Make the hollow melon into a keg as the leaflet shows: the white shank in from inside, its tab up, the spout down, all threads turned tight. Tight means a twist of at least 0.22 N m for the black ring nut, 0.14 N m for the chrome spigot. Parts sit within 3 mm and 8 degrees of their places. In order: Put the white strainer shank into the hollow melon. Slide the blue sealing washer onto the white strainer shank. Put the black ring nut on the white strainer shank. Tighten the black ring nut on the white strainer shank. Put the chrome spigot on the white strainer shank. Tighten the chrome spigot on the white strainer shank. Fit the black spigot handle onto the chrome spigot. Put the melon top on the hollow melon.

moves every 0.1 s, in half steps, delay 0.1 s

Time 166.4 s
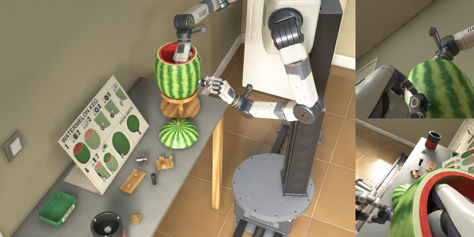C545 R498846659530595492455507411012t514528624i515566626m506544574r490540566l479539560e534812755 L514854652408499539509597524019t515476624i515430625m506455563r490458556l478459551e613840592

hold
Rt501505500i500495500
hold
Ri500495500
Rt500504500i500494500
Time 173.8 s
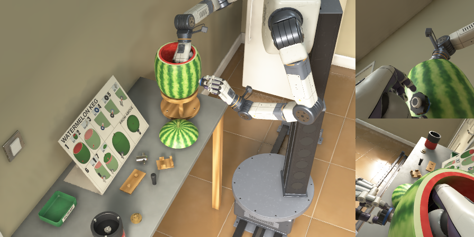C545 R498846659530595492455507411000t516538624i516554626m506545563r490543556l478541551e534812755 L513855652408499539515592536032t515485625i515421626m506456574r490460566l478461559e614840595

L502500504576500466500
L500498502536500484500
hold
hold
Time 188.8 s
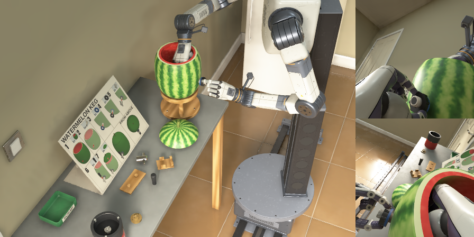C545 R498846659530595492455507411000t515538624i516554626m506545563r490543556l478541551e534812755 L512855653408500539521585549019t516477624i515430625m507456571r490460563l479461557e614841596

L500502498397500543500m500500497r500500497
L498502498397500545500m500500497r500499497l500500498
L500502500399502543500
L500502500397502543500m500500497r500499497l500500498
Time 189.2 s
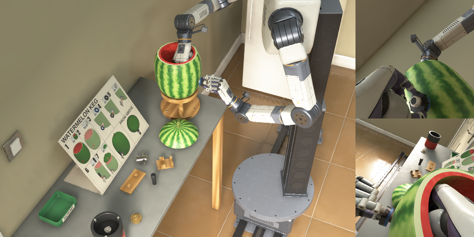C545 R498846659530595492455507411000t515538624i516554626m506545563r490543556l478541551e534812755 L512855653408499539486594468018t516476624i514430625m507456567r490459559l479460553e608839580

L500500500397500543500
L498500498397500543500
L500502498397500543500m500499498r500499499l500499499
L500502498397500543500
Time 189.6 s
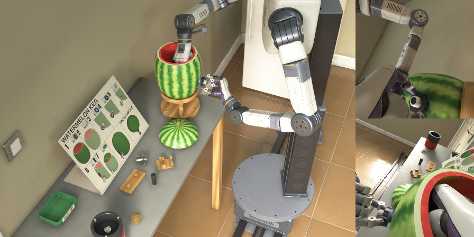C545 R498846659530595492455507411000t515538624i516554626m506545563r490543556l478542551e534812755 L512855653408499539465546418018t516476624i514430625m507456565r490459557l479460552e605832563

L498500500399500541500
L498500500401500540500t500487497r500499499l500499499
L498498498409500539500e370444420
L496498498407498538500e361452449
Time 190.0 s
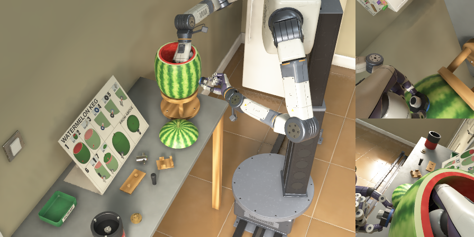C545 R498846659529595492455507411000t515538624i516554626m506545563r490543556l478541551e534812755 L512855653408499539464469412019t515477624i514430625m507455563r490458556l478459551e587822546

L498500496399498539500
Rt503513495i502489496 L500502496397498541500e407508524
L500502498397500541500
L500500498427500528500
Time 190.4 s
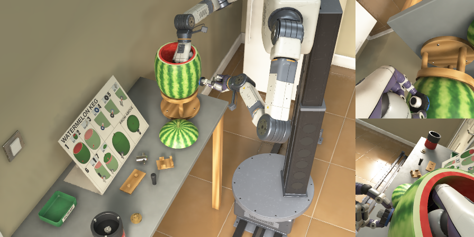C545 R498846659530595492455507411000t515537624i516553626m506545563r490543556l478541551e534812755 L512855653408498539484410459019t515477624i514430625m507455563r490457556l478458550e566823549

L500498498469498511500
hold
hold
hold
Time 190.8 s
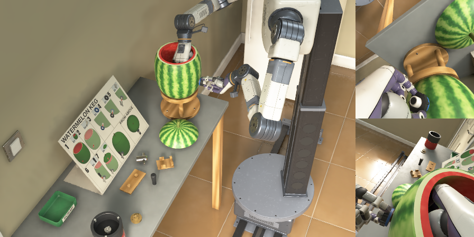C545 R498846659530595492455507411000t516538624i517554626m506545563r490543556l478541551e534812755 L512855653408500539492402481019t515477624i514430625m507455563r490457556l478458550e565825552

hold
hold
L498502496
hold
hold
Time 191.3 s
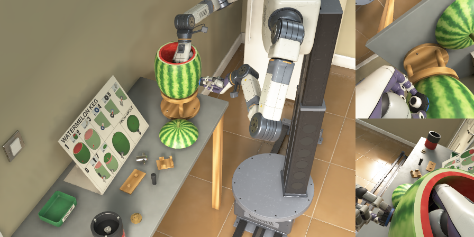C545 R498846659530595492455507411000t516538624i516554626m506545563r490543556l478541551e534812755 L512855653408500539492402481019t515477624i514430625m507455563r490457556l478458550e565825552

hold
Lt500491498i502509498
Lt500498500i500502500
Lt500502500i500498500
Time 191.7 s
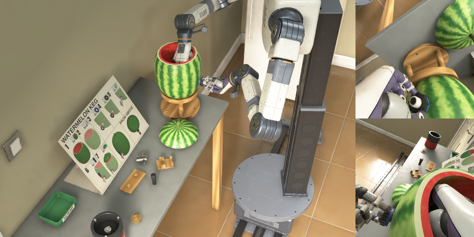C545 R498846659530595492455507411000t516538624i516554626m506545563r490543556l478541551e534812755 L512855653408500539492402481020t514477624i514430625m507455563r490457556l478458550e565825552

Lt501503500i500496500
Lt500506500i500493500m500500501r500500501l500500501
Lt500507500i500493500m500501505r500500503l500501503
Lt500505500i500496500m500500506r500501504l501503504
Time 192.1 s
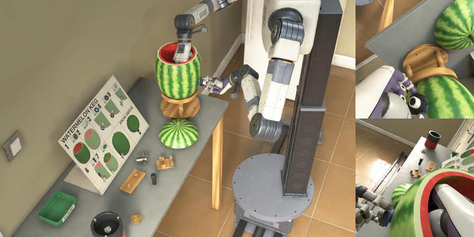C545 R497846659530595492455507411000t516538624i516554626m506545563r490543556l478541551e534812755 L512855652408500539492402481029t514483624i514423625m507456564r490457557l478459552e565824552

Li501499500m499500506r500502507l500501504
L500500500513500495500t501500500m499500506r500501504l500501503
L500500500551500479500m500501505r499499504l500500502
L500500500584500465500r500500502l501500502
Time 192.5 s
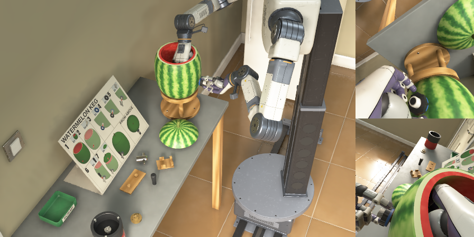C545 R497846659530595492455507411000t516538624i516554626m506545563r490543556l478541551e534812755 L512855653408499538486407466031t515485624i515422625m506456573r490459563l478461556e567822549

L500500500599502460500r500500502
L502498500601502459500m500500501l500500502
L504500502593504460500r500501501l500500502
L504502502588504463500r500501501
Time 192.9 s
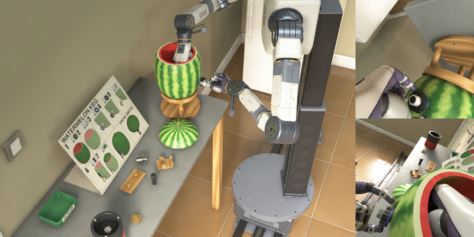C545 R497846659530595492455507411000t516538624i516554626m506545563r490543556l478541551e534812755 L511854653408500539465459416030t515485624i515422625m507457574r490459565l478461558e585821545

L502504500591502461500r500501501e622554578
L500502496597500458500
L498500498601498459500
L498500498603498457500
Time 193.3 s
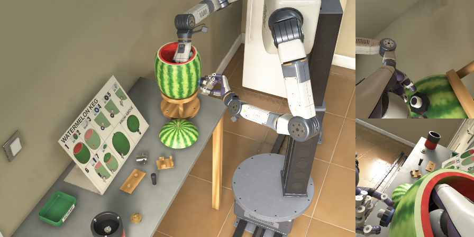C545 R498846659529595492455507411000t516538624i516554626m506545563r490543556l478541551e534812755 L512855652408500540463534414030t515485624i515422625m506457574r490460566l478461559e604832561

L498500500603498457500e516538578
L498500500603498457500
L500500502603498457500
L500500502603498457500
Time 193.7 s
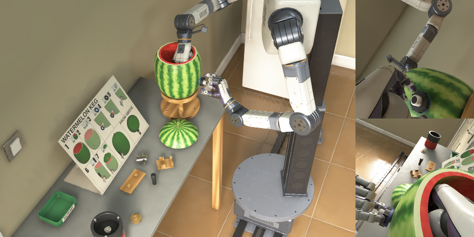C545 R497846659530595492455507411000t516538624i516554626m506545563r490543556l478541551e534812755 L512855652408500540485592465030t515485624i515422625m506457574r490460566l478461559e607839578

L500500504601498457500
L500500504601498457500
L500500502603500457500
L500500502601500457500
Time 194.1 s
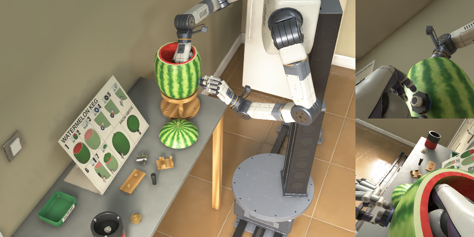C545 R498846659530595492455507411000t516538624i516554626m506545563r490543556l478542551e534812755 L512855652408499539515591538030t515485624i515422625m506457574r490460566l478461559e612841594

L500500502572500467500
L502500502532500485500
L500500500
hold
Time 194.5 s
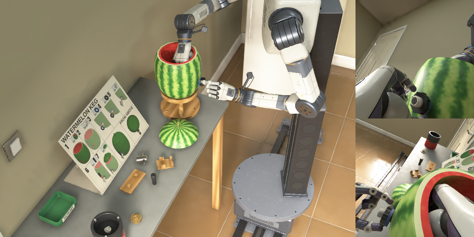C545 R498846659530595492455507411000t516538624i516554626m506545563r490543556l478542551e534812755 L512855652408499539527571565030t515485624i515422625m506457574r490460566l478461559e616840600

hold
hold
hold
L502498504
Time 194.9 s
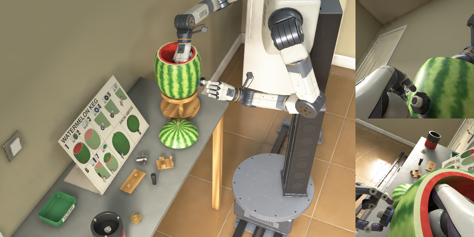C545 R498846659530595492455507411000t516538624i516554626m506545563r490543556l478542551e534812755 L512855652408500539527571565030t515485624i515422625m506457574r490460566l478461559e616840600

hold
hold
Lt500498500i500502500
L500500500t500488500i500512500
hold
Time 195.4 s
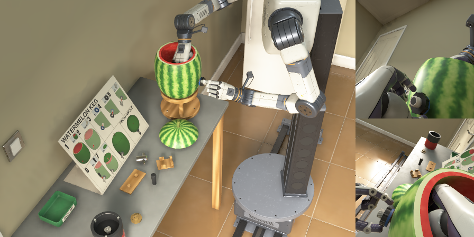C545 R498846659530595492455507411000t516538624i516554626m506545563r490543556l478541551e534812755 L512855653408500539527571565029t515484624i515423625m506457574r490460566l478461559e616840600

Lt500489500i500511500
Lt500498499i500504499m500500499
Lt500493498i501509497m500500497r500500498l501500498
Lt501487497i502514496r500500497
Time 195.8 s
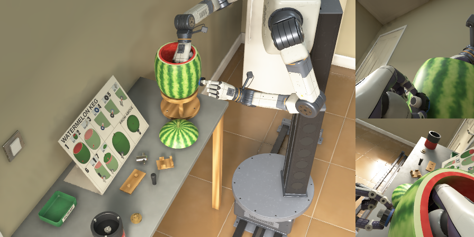C545 R498846659530595492455507411000t516538624i516554626m506545563r490543556l478541551e534812755 L512855653408500539527571565020t515478625i515430626m507457574r490460566l478461559e616840600

L500500500470500513500i502513497m500500497l501500497
L500500500428498531500t501485497i502514497m500500497r500500497
L498500498405500540500m500500497r500500497l500500498
L498502498397500543500m500500497l500500498
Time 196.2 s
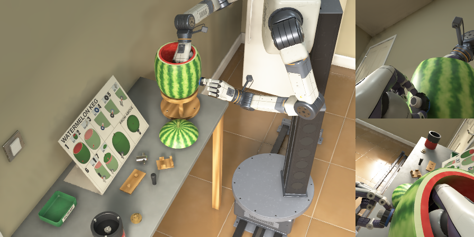C545 R498846659530595492455507411000t516538624i516554626m506545563r490543556l478542551e534812755 L512854653408500539515592537019t516477624i515431625m507457570r490460562l479460556e612841593

L498502498397500545500m500500497r500500497l500500498
L500502500397500545500
L500500500397502543500m500500497r500499497l500499498e477478411
L498500498397502543500
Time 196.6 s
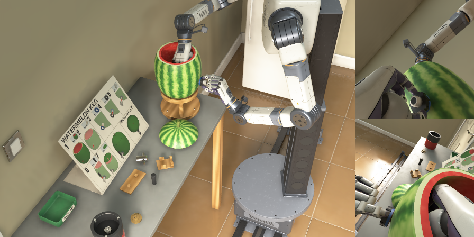C545 R498846659530595492455507411000t515538624i516554626m506545563r490543556l478541551e534812755 L512855653408499538484592463018t516477624i515430625m507457567r491460559l479460554e607838577

L498502498397500543500
L500502498397500543500t499486496i502515496m500499498r499499499l500499499
L500502498395500543500
L498502500395500543500
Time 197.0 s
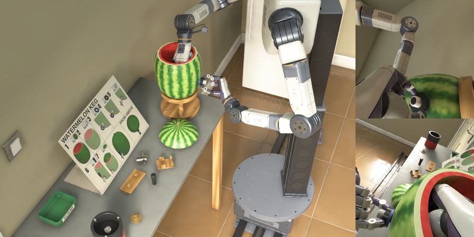C545 R498846659530595492455507411000t515538624i516554626m506545563r490543556l478542551e534812755 L512855653408499539463532413019t516477624i515430625m507456564r490459557l478459552e603831559

L498500500401500542500t500486497m500499499r500499499l500499499
L496496498403498540500e376442416
L496496496405498540500e361448443
L498500496399500541500
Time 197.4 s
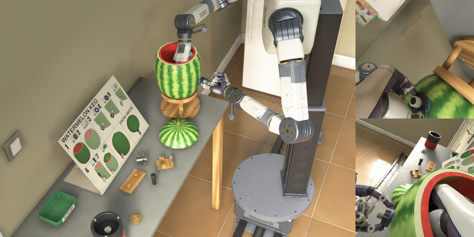C545 R498846659529595492455507411000t515538624i516554626m506545563r490543556l478541551e534812755 L512854653408499538466455418019t515476624i515430625m507455563r490458556l478458551e581820544

L498502496397500541500e403502520
L498502498397498541500
L500500498420498532500
L500498498458498516500
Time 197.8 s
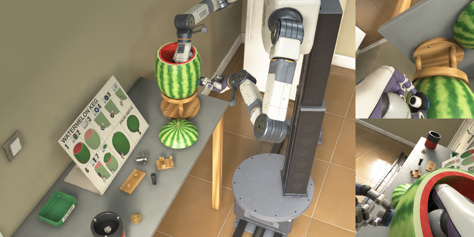C545 R498846659530595492455507411000t515538624i516554626m506545563r490543556l478541551e534812755 L511855653408499539489405472019t515476624i515430625m507455563r490458556l478458551e566824551

hold
hold
hold
hold
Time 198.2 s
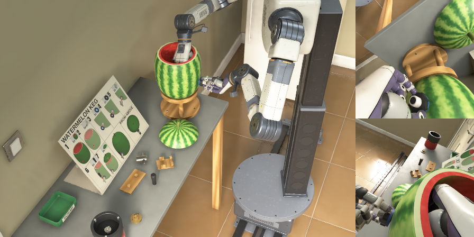C545 R498846659530595492455507411000t516538624i516554626m506545563r490543556l478542551e534812755 L511854653408500539493402482019t515476624i515430625m507455563r490458556l478458551e565825553

hold
Lt500493499i501508499
Lt500499500i500500501
Lt500502500i500498500
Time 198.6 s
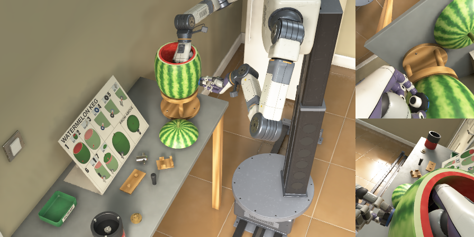C545 R498846659530595492455507411000t516538624i516554626m506545563r490543556l478541551e534812755 L511854653408500539493402482021t514477624i514428626m507455563r490458556l478458551e565825553

Lt500504500i500496500
Lt500508500i500493499m500501503r500501502l500501501
Li501493499m500501506r500503503l501502505
Li501497500r500501506l500502503
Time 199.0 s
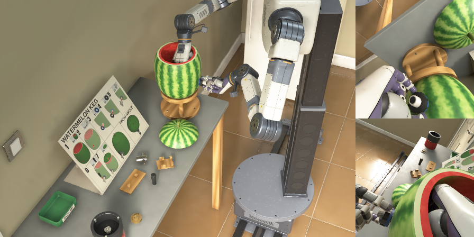C545 R497846659530595492455507411000t516538624i516554626m506545563r490543556l478542551e534812755 L511854653408499539493402482030t514483624i515422625m507456565r490459558l478459552e565825553

Lm500500506l501502505
L500502500523500490500t501500500m500500506r500500503l500501504
L500502500563500473500m500501505r500500502l501501504
L500500500593500462500r500500502
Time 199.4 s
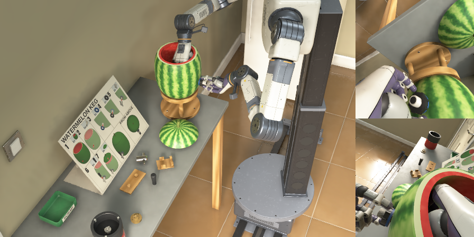C545 R497846659530595492455507411000t516538624i516554626m506545563r490543556l478541551e534812755 L511855653408499538485409462031t515485624i515422626m507456573r490460563l478461558e567822549

L502500500601502459500r500500502
L502500500599502458500r500500502l500500501
L504500502595504460500r500500502
L504502502591504461500
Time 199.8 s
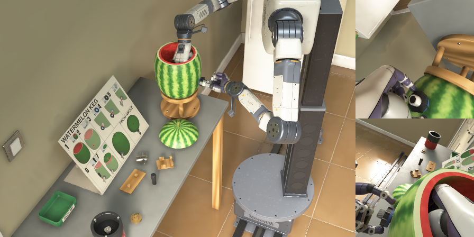C545 R497846659530595492455507411000t516538624i516554626m506545563r490543556l478541551e534812755 L511854653408500539464465414030t515485624i515422626m507457574r490460565l479461559e587822546

L502504498595502460500
L500502496601498459500
L498500496605498457500
L498500500603498457500e522540579
